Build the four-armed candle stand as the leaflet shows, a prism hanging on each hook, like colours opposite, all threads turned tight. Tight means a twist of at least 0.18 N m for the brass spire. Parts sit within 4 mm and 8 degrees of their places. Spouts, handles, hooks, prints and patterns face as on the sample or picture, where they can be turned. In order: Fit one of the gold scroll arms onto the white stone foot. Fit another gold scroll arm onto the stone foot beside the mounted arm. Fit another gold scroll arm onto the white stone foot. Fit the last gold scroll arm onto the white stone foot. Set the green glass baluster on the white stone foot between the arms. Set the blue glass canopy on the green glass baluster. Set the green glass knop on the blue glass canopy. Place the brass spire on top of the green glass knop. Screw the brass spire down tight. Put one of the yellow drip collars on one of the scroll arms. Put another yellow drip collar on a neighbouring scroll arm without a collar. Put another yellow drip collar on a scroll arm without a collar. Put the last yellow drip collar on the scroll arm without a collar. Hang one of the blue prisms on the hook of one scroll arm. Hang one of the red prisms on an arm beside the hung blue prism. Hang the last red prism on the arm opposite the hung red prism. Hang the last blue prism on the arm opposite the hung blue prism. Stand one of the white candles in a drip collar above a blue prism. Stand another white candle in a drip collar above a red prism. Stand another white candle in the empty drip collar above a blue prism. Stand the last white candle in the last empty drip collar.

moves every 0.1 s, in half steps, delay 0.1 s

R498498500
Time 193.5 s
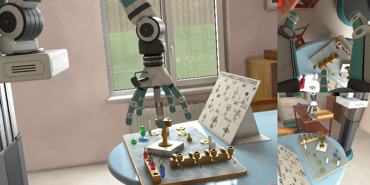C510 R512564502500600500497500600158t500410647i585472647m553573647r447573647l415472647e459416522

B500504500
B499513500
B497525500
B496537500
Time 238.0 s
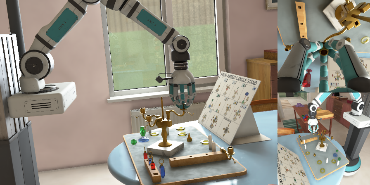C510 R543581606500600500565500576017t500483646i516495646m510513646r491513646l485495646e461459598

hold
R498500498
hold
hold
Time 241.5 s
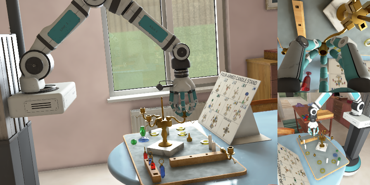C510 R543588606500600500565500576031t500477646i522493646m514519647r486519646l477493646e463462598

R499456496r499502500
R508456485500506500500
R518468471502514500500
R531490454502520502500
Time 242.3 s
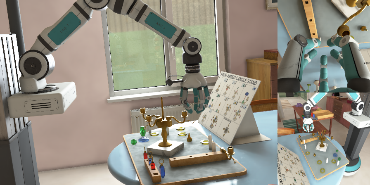C510 R555584592500600501580499559035t500474646i524492646m515521647r485521646l476492647e467465592

R558560432502536500500
R556558434502536500500
R556556434502536500500
R555552436502536500500
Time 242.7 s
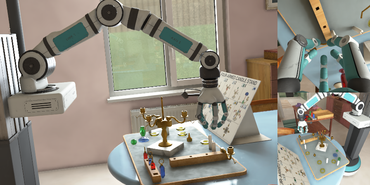C510 R568597577499600503593500536035t500474646i524492646m515521647r485521646l476492647e478482585

R551550441502534500500
R543542451500530500500
R532532460500524500500
R517516479
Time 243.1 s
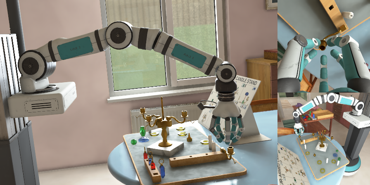C510 R579609564498600504600501510035t500474646i524492646m515521647r485521646l476492647e487507577

R503504493500504498500
hold
hold
hold
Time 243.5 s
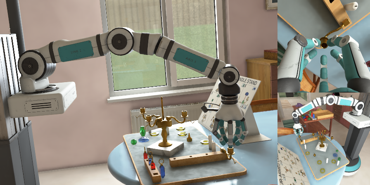C510 R580609563499600504600501508035t500474646i524492646m515521647r485521646l476492647e487508577

hold
R498498500
R500498502
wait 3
R496514501
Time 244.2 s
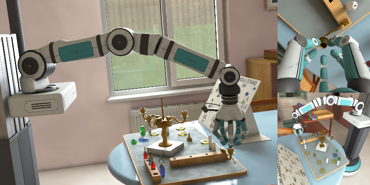C510 R580609563499600504600501508035t500474646i524492646m515521647r485521646l476492647e487509577

R496530501
R496534501
R496524501
R496512501
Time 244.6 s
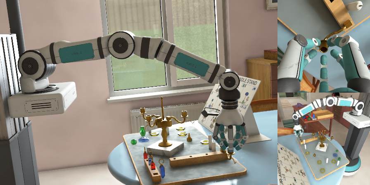C510 R580615564499600504600501508035t500474646i524492646m515521647r485521646l476492647e487513577

hold
hold
hold
Rt500503500i498501500m498497500r502497500l503501500
Rt500504500i497501500m497496500r502496500l505502500
